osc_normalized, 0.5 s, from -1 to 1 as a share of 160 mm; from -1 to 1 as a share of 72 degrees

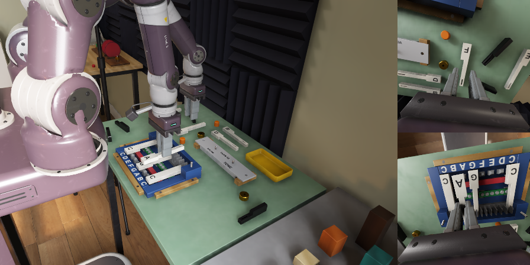R 320 -49 76, -1 -1 -100, -6 100 -1, 11. L 518 128 68, -1 0 -100, -4 100 0, 26. Base. Camera 16 -668 541, 48 71 -50, 84 -54 5

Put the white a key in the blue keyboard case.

[-0.007, 0.019, -0.058, 0.001, -0.005, -0.015, 0.84, 0.015, 0.011, -0.073, 0.000, 0.000, 0.000, 0.44, 0.000, 0.000, 0.000]
